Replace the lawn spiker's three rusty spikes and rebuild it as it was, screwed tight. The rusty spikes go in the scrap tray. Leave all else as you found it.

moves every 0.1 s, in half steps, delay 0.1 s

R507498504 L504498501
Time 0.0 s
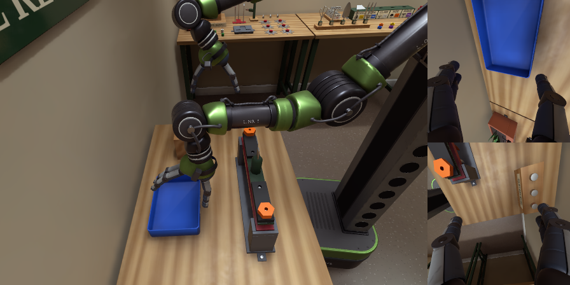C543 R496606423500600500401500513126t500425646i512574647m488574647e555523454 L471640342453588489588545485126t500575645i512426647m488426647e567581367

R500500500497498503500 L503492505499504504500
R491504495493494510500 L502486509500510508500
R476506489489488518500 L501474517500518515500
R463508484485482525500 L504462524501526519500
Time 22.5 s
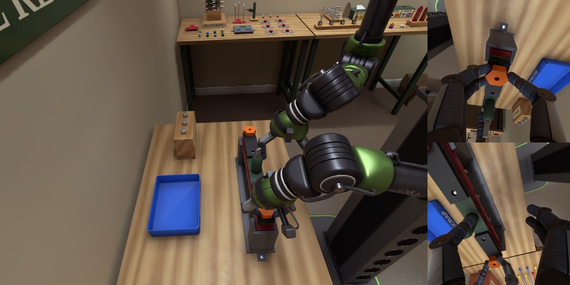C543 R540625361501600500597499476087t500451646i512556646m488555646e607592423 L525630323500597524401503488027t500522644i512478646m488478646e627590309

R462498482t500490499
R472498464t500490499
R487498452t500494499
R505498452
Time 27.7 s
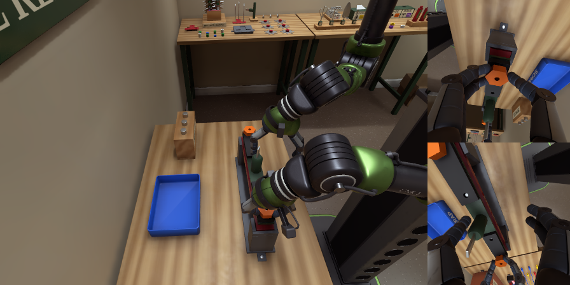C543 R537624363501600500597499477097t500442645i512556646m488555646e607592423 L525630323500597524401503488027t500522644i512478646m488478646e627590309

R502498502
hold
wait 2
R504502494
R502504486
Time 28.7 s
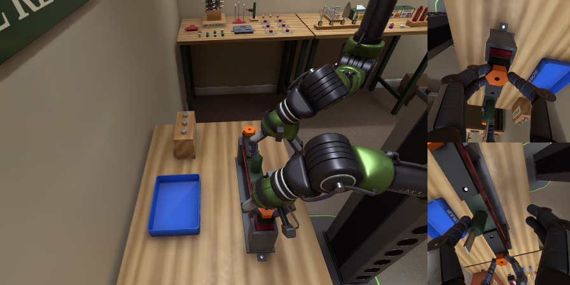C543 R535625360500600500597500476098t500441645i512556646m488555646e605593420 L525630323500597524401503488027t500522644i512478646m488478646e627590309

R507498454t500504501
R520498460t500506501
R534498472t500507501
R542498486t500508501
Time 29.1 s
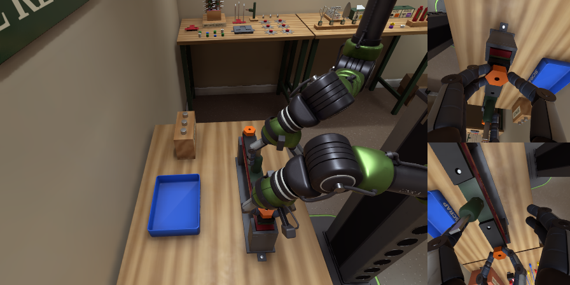C543 R535624352500600500597500477100t500438645i512556646m488555646e601592416 L525630323500597524401503488027t500522644i512478646m488478646e627590309

R544500504t500509501
R540500520
R530500536t500505501
R517500544t500501501
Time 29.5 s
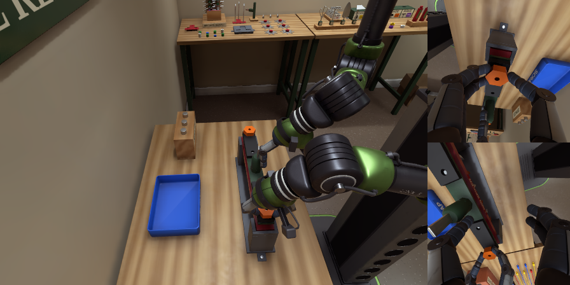C543 R541624352500600500598500478092t500447646i512556646m488555646e603593418 L525630323500597524401503488027t500522644i512478646m488478646e627590309

R502498544t500499500
R488498540t500497500
R474498530t500495499
R466498516t500493499
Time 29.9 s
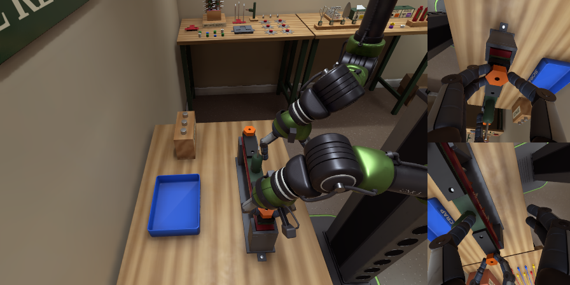C543 R542624360500600500597500477088t500450646i512556646m488555646e607592423 L525630323500597524401503488027t500523644i512478646m488478646e627590309

R462498498t500491499
R462500486t500494499
R464500488
R466498492t500499500
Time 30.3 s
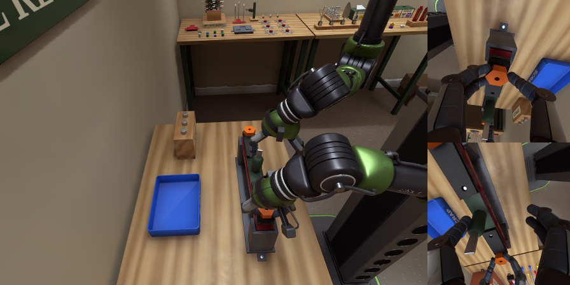C543 R535624360501600500597500477097t500442645i512556646m488555646e605593420 L525630323500597524401503488027t500522644i512478646m488478646e627590309

R472498496t500501500
R480498496
hold
R498500498
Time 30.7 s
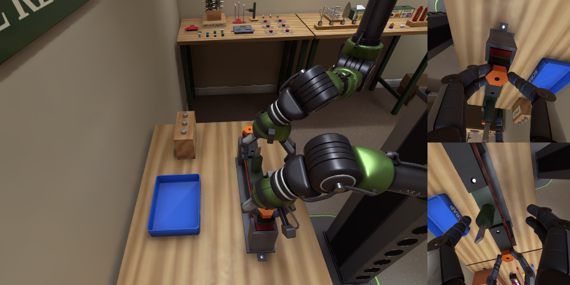C543 R530624358500600500597500477096t500442645i512556646m488555646e602592417 L525630323500597524401503488027t500522644i512478646m488478646e627590309

hold
R502498500
hold
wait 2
R496498504500518502500t500510500i500491500m500491500
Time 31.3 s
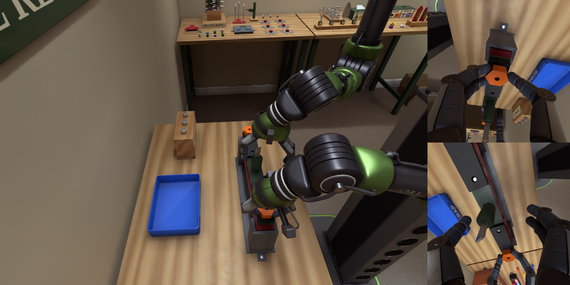C543 R529624358500600500597500477096t500442645i512556646m488555646e601592416 L525630323500597524401503488027t500522644i512478646m488478646e627590309

R488500506500538502500t500513500i500487500m500488500
R482500506500552500500t500513500i500487500m500488500
R480500506500556500500t500513500i500488500m500488500
R480498506500556500500t500513500i500488500m500488500
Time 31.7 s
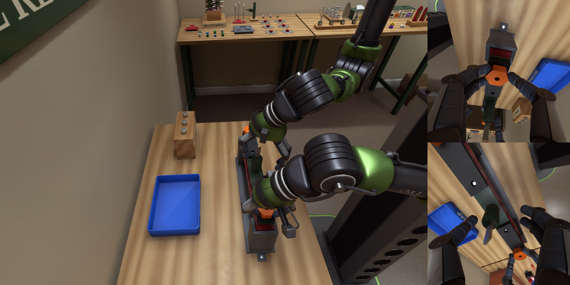C543 R527624359500600500590500457071t500455645i512543646m488544646e599592414 L525630323500597524401503488027t500522644i512478646m488478646e627590309

R482500508500556500500t500512500i500488500m500488500
R488500506500556500500t500512500i500488500m500488500
R494498504500552500500t500512500i500488500m500488500
R500498502502536500500t500512500i500488500m500488500
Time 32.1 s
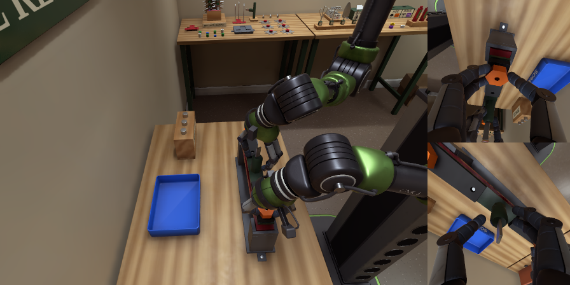C543 R524624360500600499570500429042t500471645i512529647m488530647e594591409 L525630323500597524401503488027t500522644i512478646m488478646e627590309

Rt500503500i500498500m500498500 Lm500522491
R502498502500506500500t500513496i500490497m500490497
Rt500502500i500498500m500497500
Rt500512496i500490497m500490497
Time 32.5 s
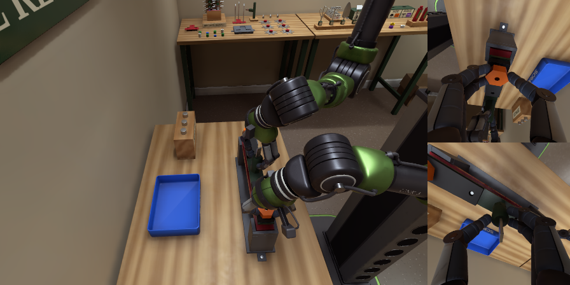C543 R524624360500600500561500421023t500481644i512521646m488521646e592591407 L525630323500597524401503488027t500522644i512478646m488478646e627590309

R504500500500494500500t500522490i500481493m500482494
R502500500500462500500t500530484i500475490m500477490
R502500500500426500500t500526487i500477491m500479492
R502498500500400500500t500520491i500481493m500482493
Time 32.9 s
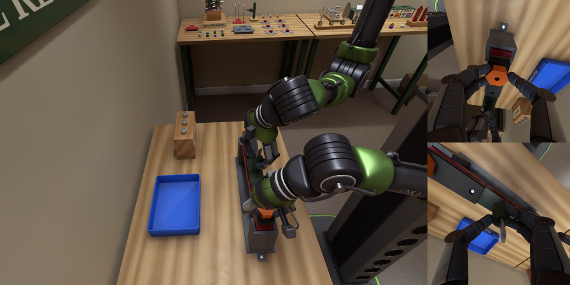C543 R524624360500600500570500429019t500483643i512520646m488519646e593591407 L525630323500597524401503488027t500522644i512478646m488478646e627590309

R502498500500390502500t500518492m500483494
R502498500498388502500t500522490i500479492m500481493
R502498500498388502500t500525488i500477491m500478491
R502498500498388502500t500527486i500474490m500476490
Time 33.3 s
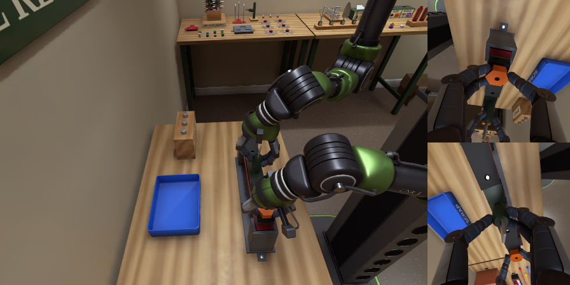C543 R524624359501600500599499487020t500483643i512520646m488519646e599592414 L525630323500597524401503488027t500523644i512478646m488478646e627590309

R502498500498394502500i500474489
R502496500498426502500
R500492500
Rt500525488i500476491m500478491
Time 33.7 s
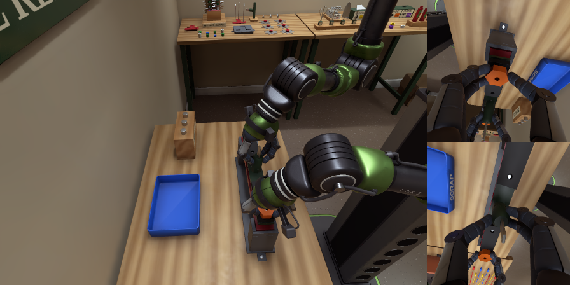C543 R524624359500600500591500541019t500483643i512520646m488519646e604593419 L525630323500597524401503488027t500523644i512478646m488478646e627590309

Rt500520492i500480493m500482494
Rt500523489i500478491m500480492
R502498502t500526487i500476490m500477491
Rt500527486i500475489m500476490
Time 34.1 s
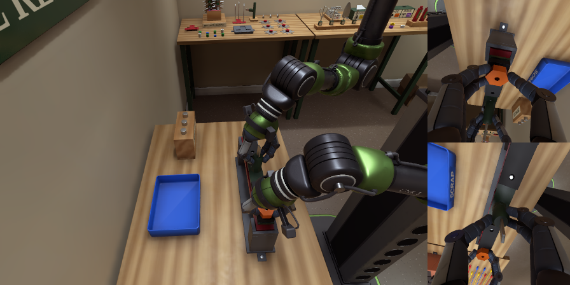C543 R524624359500600500590500543020t500483644i512520646m488519646e604593419 L525630323500597524401503488027t500522644i512478646m488478646e627590309

Rt500526487i500475490m500477490
Ri500476490
R502494500 Lt500482493i500515495m500517493
R502476502500506500500 L502496500500498500500t500494498i500505498m500506498
R500454508500516500500t500523489i500478491m500480492 L502496502498498500500t500501500i500499500m500499500
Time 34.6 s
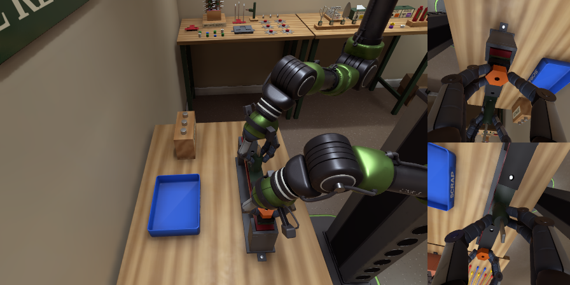C543 R524623359500600500590500543019t500483644i512520646m488519646e604593419 L525630323500597524401503488028t500523644i512478646m488478646e627590309

R496444536500526500500m500479492 L502496502486506502500t500502500i500498500m500498500
R491448568500534500500t500518492i500482493m500483493 L502498504474516502500t500503500i500497500m500497500
R485466600500540500500m500484494 L502498508464522502500t500504500i500496500m500497500
R483482622502542500500t500521490i500480492m500481492 L502498508462522502500t500507500i500493500m500493500
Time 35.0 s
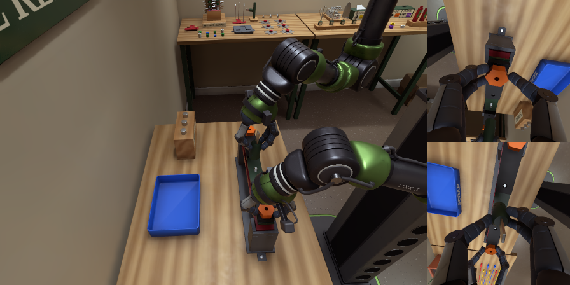C543 R522615366500600499596500528020t500482644i512520646m488519646e603593419 L524630323500599515400501493034t500526644i512475646m488474646e627590308

R481494632502542500500t500525488i500477491m500479491 L502498506474516502500t500506501
R480498634502540500500t500526487i500476490m500477490
R478500634502540500500 L504498500496502500500
R478500634502540502500
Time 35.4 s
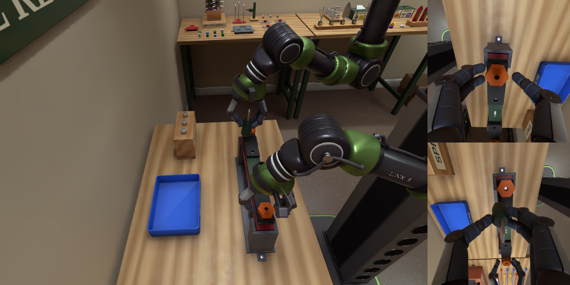C543 R519614386500600499600500506019t500483644i512520646m488519646e608592421 L524630323500600501400500502046t500532645i512469646m488469646e625590305

R478500634502540502500 Lt500501500
R481506632502540500500
R483528620502538500500
R485558600502532500500
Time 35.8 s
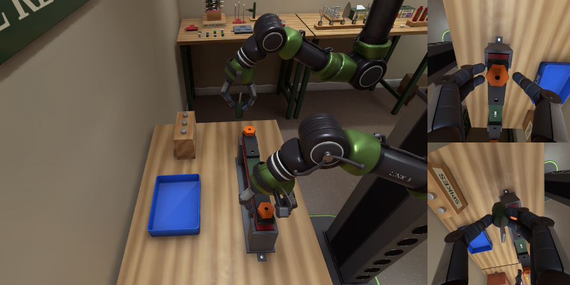C543 R514614412500600499598500479019t500483644i512520646m488519646e610592421 L525629323500600500400500502048t500533645i512469646m488468646e625590305

R491592566
R496616534
R500630512
R504634502t500525488
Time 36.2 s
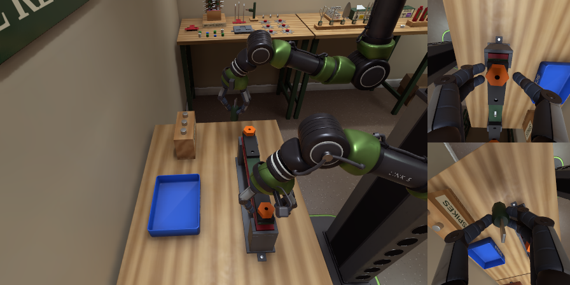C543 R512630423500600499595499468019t500483644i512520646m488519646e613592420 L525629323500600500400500501048t500533645i512469646m488468646e625590305

R504628500
R504616498
R502592498
R502566498
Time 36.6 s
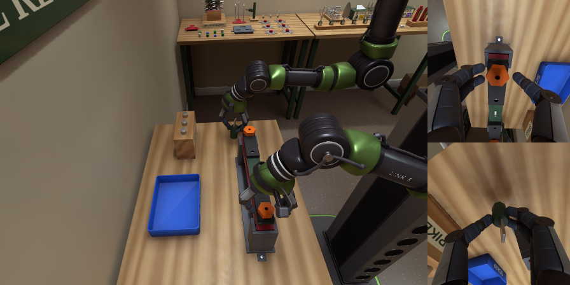C543 R512650423500600500595500468019t500483644i512520646m488519646e615592420 L525629323500600500400500501048t500533645i512469646m488468646e625590305

R502546500
R502532500
R502520500t500520492i500480493m500482493
Rt500516494i500483494m500485494
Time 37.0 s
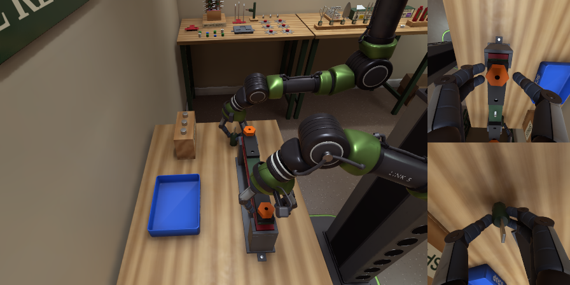C543 R512661423500600500595500469019t500483644i512520646m488519646e614592420 L525629323500600500400500501048t500533645i512469646m488468646e625590305

hold
R504500500500502500500t500520492i500481493m500483493
Rt500523490i500479492m500481492
Rt500525488i500477490m500479491
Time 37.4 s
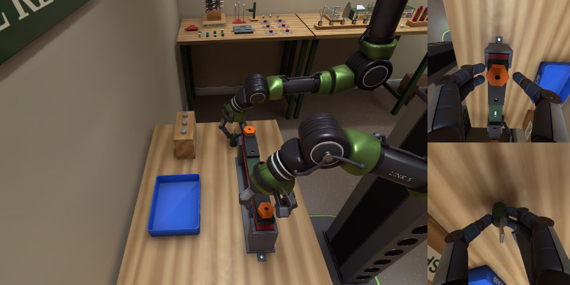C543 R512661423500600500595500468020t500482644i512519646m488518645e614592420 L525629323500600500400500501048t500533645i512469646m488468646e625590305

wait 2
Ri500478491
Rt500522490i500480492m500481492 L502500500
Rt500519492i500482493m500483494
Rt500521491i500481492m500482493
Rt500524489i500479491m500480492 L504500498
Rt500525488i500478490m500479491
hold
Rt500522490i500479492m500481492
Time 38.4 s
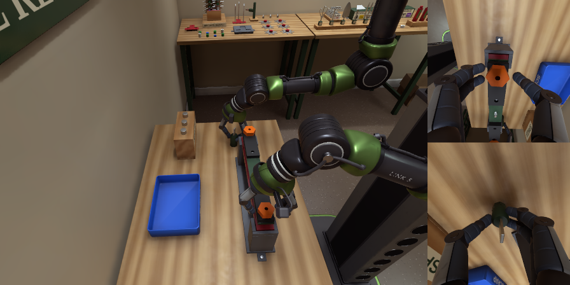C543 R512661423500600500595500468019t500482644i512519646m488518645e614592420 L525630323500600500400500501048t500533645i512469646m488468646e625590305

Rt500512496i500489497m500490497
R500500500500502500500t500501500i500500501m500500501
Rt500499500i500501500m500501500
R502502500500500500500t500498500i500502500m500503500
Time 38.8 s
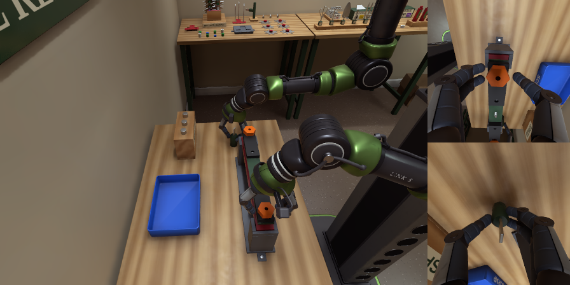C543 R512661423500600500594500467022t500480645i512520646m488519646e614592420 L525630323500600500400500501048t500533645i512469646m488468646e625590305

R502492500t500497499i500504499m500504499
R502478500t500492500i500508500m500509500
R502452500t500488500i500511500m500510500
R502428500t500491501i500508501m500508501
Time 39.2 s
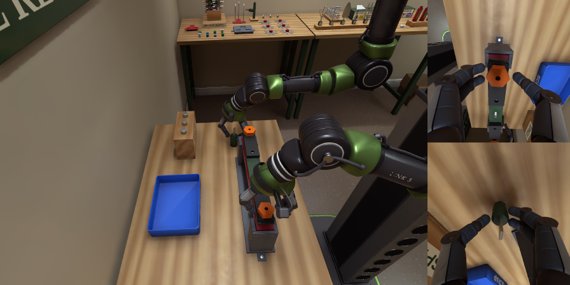C543 R512659423500600500595500468034t500475644i512526646m488526646e614592420 L525630323500600500400500501048t500533645i512469646m488468646e625590305

R502410500500506502500
R502400500500518500500t500498501
R502398498500530500500
R500400498500540500500
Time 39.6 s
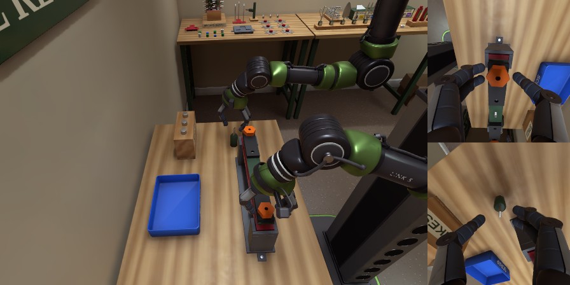C543 R512644423500600500592500462047t500467645i512532647m488531646e615592420 L525630323500600500400500501048t500533645i512469646m488468646e625590305

R502406496500544500500
R504414492500546500500
R510428480500546498500
R514442466500546498500
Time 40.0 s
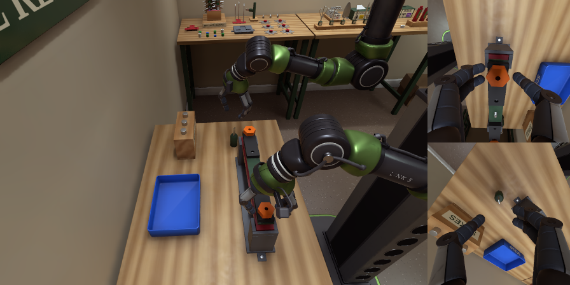C543 R513628422499600500579500439047t500467646i512532647m488531647e611592421 L525630323500600500400500501048t500533645i512469646m488468646e625590305

R523458450500546498500
R529472436500546500500
R533486424500546500500
R535494418500546500500
